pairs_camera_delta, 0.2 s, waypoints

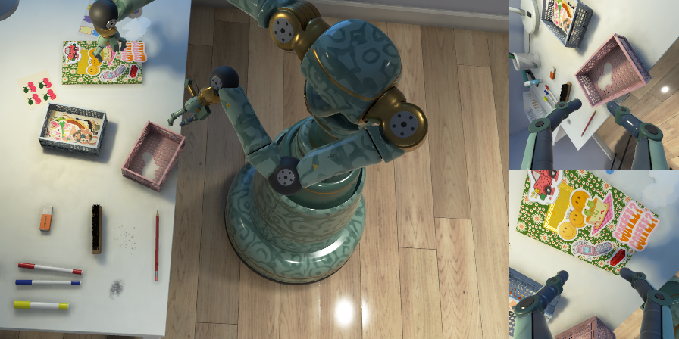R -358 -289 1803, -9 38 92, 82 -49 28, 49, tips 0 -30 97, 0 29 97. L -181 -108 1687, -66 51 56, 64 -1 77, 24, tips 0 18 96, 0 -17 96. Camera 1669, 11 -39 -91

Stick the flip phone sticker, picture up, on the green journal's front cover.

R: position x=-1 y=-1 z=-3 rotation rx=-0.1 ry=-0.2 rz=+0.1 grip=+1 thumb thumb_x=+0 thumb_y=+1 thumb_z=+0 index index_x=+0 index_y=+0 index_z=+0 | L: position x=+0 y=+0 z=+0 grip=+1 thumb thumb_x=+0 thumb_y=+0 thumb_z=+0 index index_x=+0 index_y=-1 index_z=+0
